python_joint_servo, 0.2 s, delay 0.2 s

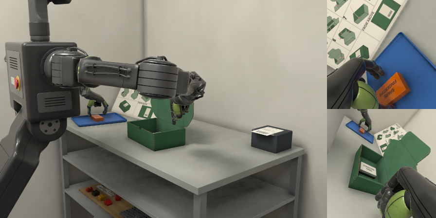R joints 88 73 -97 111 127 -40 -54, 431 -203 138, 9 26 -96, 33 90 28, 0, tips 21 44 80, 18 47 124, 6 43 74, -10 41 67, -22 39 60. L joints 42 93 -69 106 45 -29 33, 430 513 39, 10 25 -96, -99 11 -7, 65, tips 15 -7 125, 24 -86 126, 6 -87 125, -10 -40 66, -21 -39 59. Torso joints 433. Base. Camera -295 -1203 442, 55 81 -20, 83 -56 0
right.servo_j([1.527, 1.275, -1.701, 1.934, 2.210, -0.699, -0.939])
right.gripper.move(0.000)
right.move_thumb(0.021, 0.044, 0.080)
right.move_index(0.018, 0.047, 0.124)
right.move_middle(0.006, 0.043, 0.074)
right.move_ring(-0.010, 0.041, 0.067)
right.move_little(-0.022, 0.039, 0.060)
left.servo_j([0.741, 1.618, -1.201, 1.849, 0.789, -0.513, 0.572])
left.gripper.move(0.065)
left.move_thumb(0.015, -0.007, 0.125)
left.move_index(0.024, -0.086, 0.126)
left.move_middle(0.006, -0.087, 0.125)
left.move_ring(-0.010, -0.040, 0.066)
left.move_little(-0.021, -0.039, 0.059)
torso.move(0.433)
base.move(0.000, 0.000, 0.000)

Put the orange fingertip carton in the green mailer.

right.move_index(0.018, 0.047, 0.125)
right.move_ring(-0.010, 0.040, 0.067)
left.servo_j([0.722, 1.596, -1.221, 1.829, 0.720, -0.491, 0.631])
left.move_ring(-0.010, -0.040, 0.067)
